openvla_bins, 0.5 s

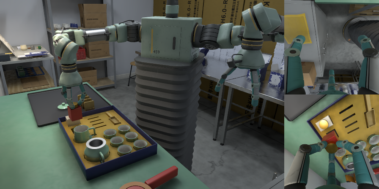R -300 39 970, 0 92 38, 89 18 -43, 28, tips 0 -21 147, 19 11 147, -19 11 146. L 343 -8 755, 0 93 38, -88 -18 43, 142, tips 0 82 147, 71 -41 147, -71 -41 147. Base. Camera 1456, 0 -93 -38

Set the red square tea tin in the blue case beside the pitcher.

129 144 134 127 129 129 24 128 128 128 128 128 128 128 128 128 128 128 128 128 128 128 255 128 128 128 128 128 128 128 128 128 128 128 128
